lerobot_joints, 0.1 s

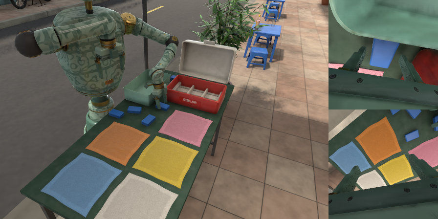R joints 115 36 -89 113 -110 117 -141, 391 -127 392, 0 0 -100, 0 100 0, 110. L joints 62 50 -98 116 65 -84 116, 378 229 31, 21 6 -98, -25 97 0, 75. Torso joints 373. Base. Camera 1200 -644 854, -55 60 -59, 73 69 2
{"right_j1.pos": 115.1, "right_j2.pos": 36.1, "right_j3.pos": -88.7, "right_j4.pos": 113.5, "right_j5.pos": -109.5, "right_j6.pos": 117.2, "right_j7.pos": -140.9, "right_grip.pos": 100, "left_j1.pos": 61.7, "left_j2.pos": 50.5, "left_j3.pos": -98.1, "left_j4.pos": 115.5, "left_j5.pos": 65.2, "left_j6.pos": -83.7, "left_j7.pos": 116.2, "left_grip.pos": 68, "t1.pos": 372.9, "forward.pos": 0.0, "left.pos": 0.0, "turn_left.pos": 0.0}

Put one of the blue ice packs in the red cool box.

{"right_j1.pos": 115.0, "right_j2.pos": 36.1, "right_j3.pos": -88.7, "right_j4.pos": 113.5, "right_j5.pos": -109.5, "right_j6.pos": 117.2, "right_j7.pos": -140.9, "right_grip.pos": 100, "left_j1.pos": 61.1, "left_j2.pos": 50.3, "left_j3.pos": -98.1, "left_j4.pos": 115.0, "left_j5.pos": 64.3, "left_j6.pos": -83.0, "left_j7.pos": 116.0, "left_grip.pos": 68, "t1.pos": 372.9, "forward.pos": 0.0, "left.pos": 0.0, "turn_left.pos": 0.0}
